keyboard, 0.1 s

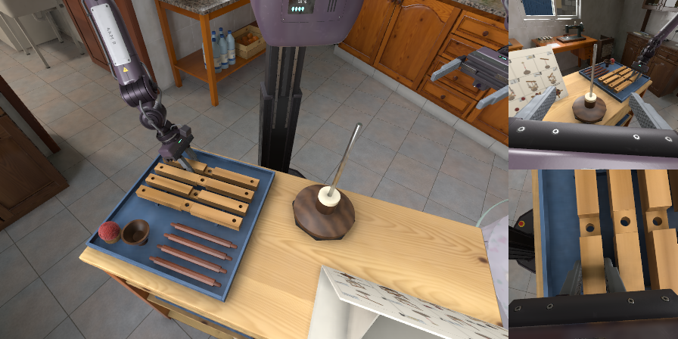R -197 661 562, 43 89 -15, -35 0 -94, 30. L 471 329 517, -87 26 -41, -43 0 90, 110. Base. Camera 690, 1 77 64, 100 -1 0

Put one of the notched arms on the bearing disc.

R> r3 x30
